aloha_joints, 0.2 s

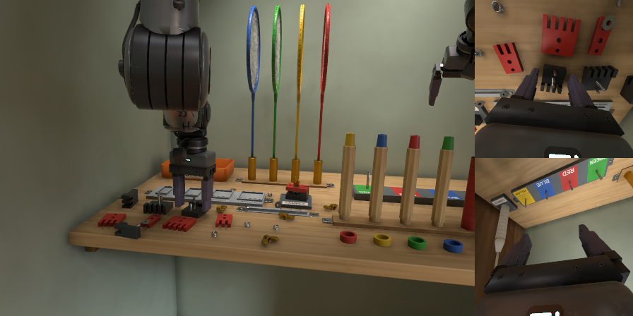R joints -2 20 -1 123 -67 -78 88, 460 -256 268, 57 -8 -82, 16 99 2, 94. L joints -16 -2 16 97 -13 -81 -14, 315 326 28, -1 1 -100, 18 98 1, 59. Torso joints 536. Base. Camera -450 80 318, 96 18 -22, 19 -98 1
[-0.281, -0.035, 0.275, 1.694, -0.221, -1.414, -0.238, 0.63, -0.035, 0.352, -0.020, 2.148, -1.172, -1.363, 1.535, 1.00, 0.536, 0.000, 0.000, 0.000]

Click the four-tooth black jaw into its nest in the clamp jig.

[-0.278, -0.029, 0.269, 1.671, -0.217, -1.392, -0.236, 0.63, -0.035, 0.352, -0.020, 2.148, -1.172, -1.363, 1.535, 1.00, 0.536, 0.000, 0.000, 0.000]
